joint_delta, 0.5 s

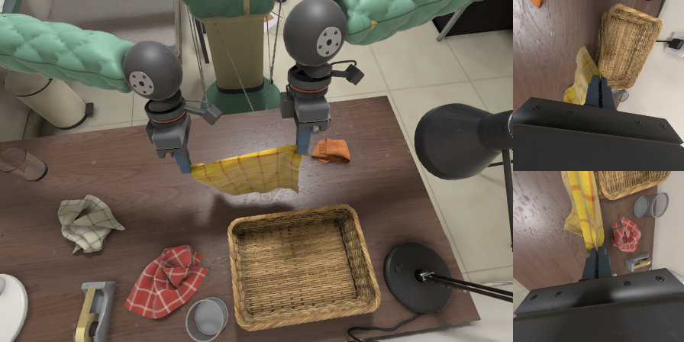R joints 98 44 -97 117 -107 80 -14, 753 -122 233, 37 1 -93, 93 0 37, 3. L joints 105 43 -99 117 78 -80 -15, 754 122 283, 37 -1 -93, 93 0 37, 3. Torso joints 589. Base. Camera 997 16 740, -40 2 -92, 9 100 -1

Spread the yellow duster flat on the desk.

R494504496502492497500498 L493496497500491503506502 B500500500
